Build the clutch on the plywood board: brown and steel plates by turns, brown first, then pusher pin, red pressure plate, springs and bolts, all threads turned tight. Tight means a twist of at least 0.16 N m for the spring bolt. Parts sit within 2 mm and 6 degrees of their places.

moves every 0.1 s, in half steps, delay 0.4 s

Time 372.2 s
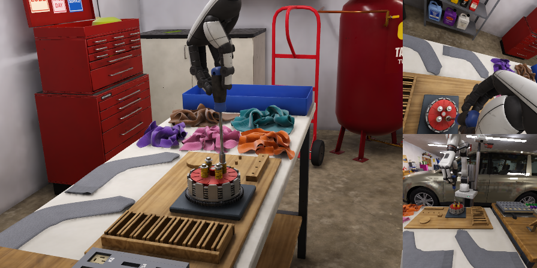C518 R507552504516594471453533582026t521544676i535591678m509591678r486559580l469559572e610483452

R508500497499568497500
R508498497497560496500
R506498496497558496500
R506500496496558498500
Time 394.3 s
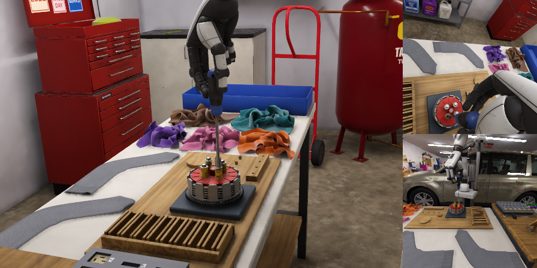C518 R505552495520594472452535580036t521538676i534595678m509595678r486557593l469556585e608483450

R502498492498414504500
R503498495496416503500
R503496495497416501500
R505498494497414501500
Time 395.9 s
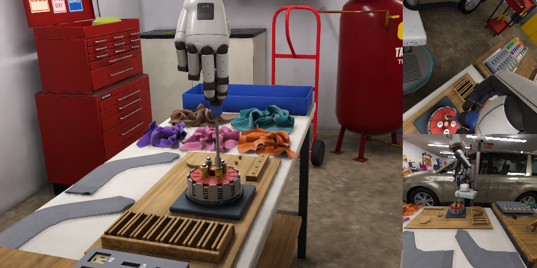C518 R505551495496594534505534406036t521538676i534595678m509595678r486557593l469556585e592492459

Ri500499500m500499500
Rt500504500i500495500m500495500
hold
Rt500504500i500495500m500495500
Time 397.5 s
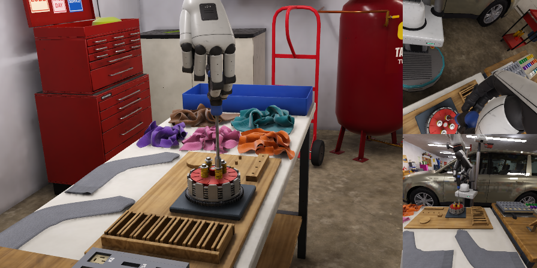C518 R505552494494594533516534407027t521541676i534590678m509588678r486557589l470557580e591493460

R498498504501584503500i498490497r500501497l500501497
R497498505501584503500t503518495r499502498l500501497
R497498505503586504500r499502498
R499498506503586504500
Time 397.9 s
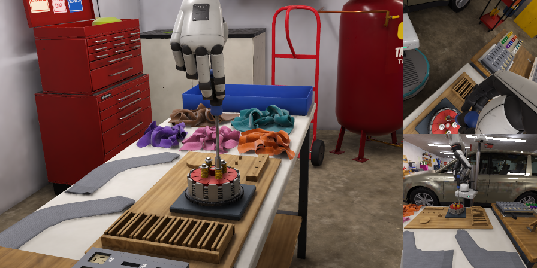C518 R504552494512594532471534411026t521542676i534590678m509588677r486558583l469558575e595490459

R501498507503586504500
R502498510504586502500
R503498508502586501500
R504498506502586501500
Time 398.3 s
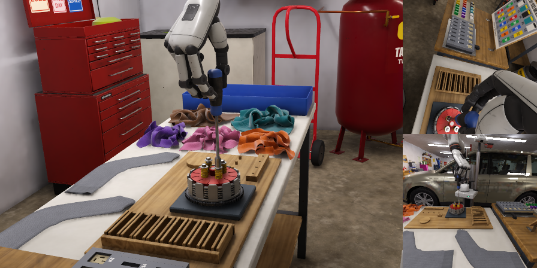C518 R504552494527594521427534441026t521542676i534590678m509588678r486560580l469560572e599488458

R505498507502586501500
R505498507503586499500
R508498506503586499500
R509498504503586499500
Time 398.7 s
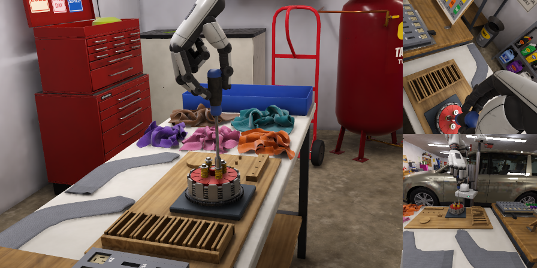C518 R504552495534594498406534505026t521542676i534590678m509588678r485560580l469560572e607484453

R509498504501590498500
R509498504502592496500
R510498503502596496500
R511498501501600498500
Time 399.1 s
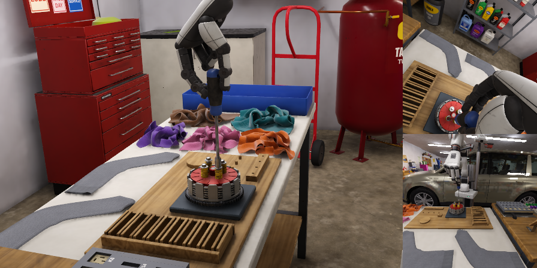C518 R504552496527594480424533556026t521542676i534590678m509588678r485560580l469560572e610483451

R512498499499602497500
R511498496499602497500t504518496i498489497r500501499
R509498495499602497500
R510498494497602496500
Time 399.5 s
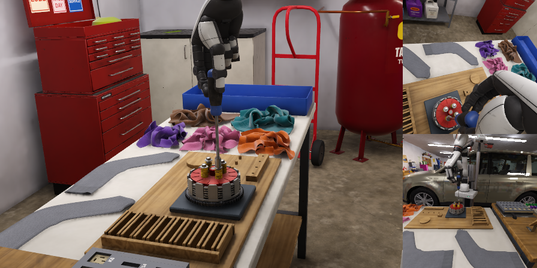C518 R505552496504595468488533594026t521542676i534590678m509588678r485560580l469560572e608483449

R510500494497602496500
R508500493496602498500
R504500491498602499500
R503500493498602499500
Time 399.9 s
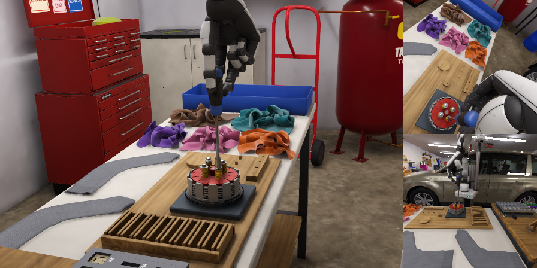C518 R505551496479594475558533575026t522542677i534590678m509589678r486561579l469560572e601486451

R502500492497602501500
R502500492497602501500
R499498493497596501500
R498498495497588501500
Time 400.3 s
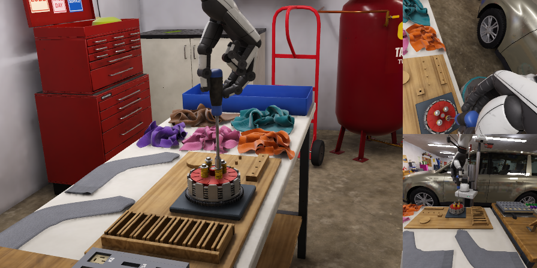C518 R506551495468594494592533521026t522542677i534590678m509589678r486561579l469560572e594489453

R500498496496576503500
R499498497498562504500
R500498500498540504500
R503498499499516502500
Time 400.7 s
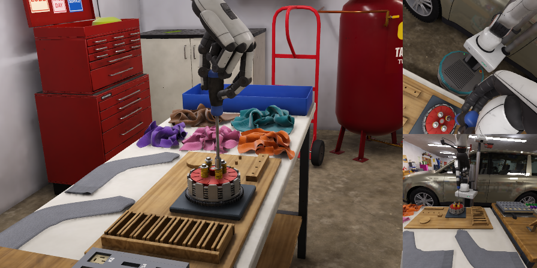C518 R505552495474594521577533445026t522542677i534590678m509589678r486561579l469560572e588494458

hold
hold
Rt504516495
R503498504t502508498i499494498m500496498
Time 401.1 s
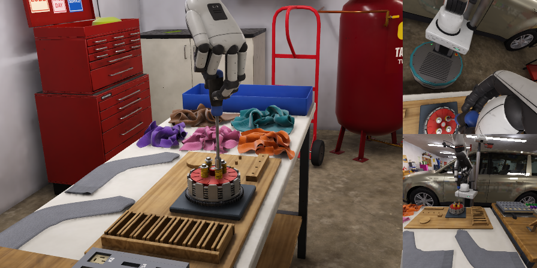C518 R505552494484595528550533420026t521542677i534590678m509588678r486561579l469560572e589494459

R503498504501496503500t500499500i500501500m500501500
R504498502501478503500
R505498503500456500500t500499500i500502500m500502500
R507500503500434500500t500499500i500502500m500503500
